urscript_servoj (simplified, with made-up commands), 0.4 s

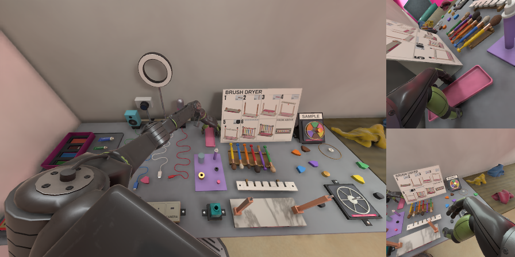R joints 134 107 -106 110 -69 77 -151, 359 -408 361, 0 63 -78, 99 -12 -9, 31, tips 15 24 124, 24 69 125, 6 70 126, -9 40 66, -21 39 60. L joints 55 20 -39 36 77 -64 -71, 627 215 17, 4 2 -100, -45 90 0, 74, tips 15 -2 124, 24 -91 126, 6 -91 125, -10 -40 67, -22 -39 59. Torso joints 449. Base. Head 29 46. Camera 93 38 639, 60 34 -72, 49 -87 0
right: servoj([2.3435, 1.8599, -1.8563, 1.9166, -1.2071, 1.3410, -2.6276])
right: rq_move(173)
right: set_thumb([0.015, 0.024, 0.124])
right: set_index([0.024, 0.069, 0.125])
right: set_middle([0.006, 0.070, 0.126])
right: set_ring([-0.009, 0.040, 0.066])
right: set_little([-0.021, 0.039, 0.060])
left: servoj([0.9583, 0.3574, -0.6787, 0.6332, 1.3352, -1.1170, -1.2357])
left: rq_move(58)
left: set_thumb([0.015, -0.002, 0.124])
left: set_index([0.024, -0.091, 0.126])
left: set_middle([0.006, -0.091, 0.125])
left: set_ring([-0.010, -0.040, 0.067])
left: set_little([-0.022, -0.039, 0.059])
set_torso([0.449])
set_base([0.000, 0.000, 0.0000])
set_head([0.5128, 0.8093])

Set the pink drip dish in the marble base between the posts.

right: set_index([0.024, 0.070, 0.125])
right: set_little([-0.021, 0.039, 0.059])
left: servoj([0.9666, 0.3499, -0.6787, 0.6137, 1.3372, -1.1209, -1.2527])
left: rq_move(83)
left: set_thumb([0.015, -0.007, 0.124])
left: set_index([0.024, -0.087, 0.126])
left: set_middle([0.006, -0.086, 0.125])
left: set_ring([-0.010, -0.041, 0.066])
left: set_little([-0.021, -0.039, 0.060])
